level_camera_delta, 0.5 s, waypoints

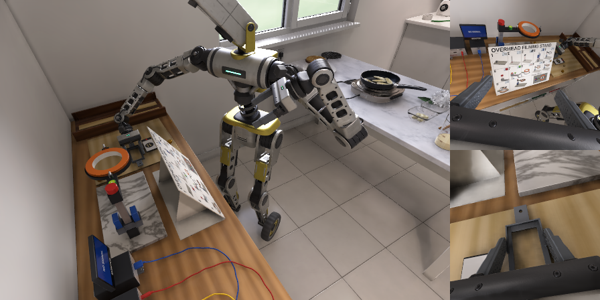R -512 817 979, 36 68 -64, -87 0 -49, 65. L 76 403 666, -80 59 9, 6 -8 100, 110. Base. Camera 849, -3 64 77, 100 5 0

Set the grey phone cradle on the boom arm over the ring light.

R500461492500501500492 L499500500 B500500500
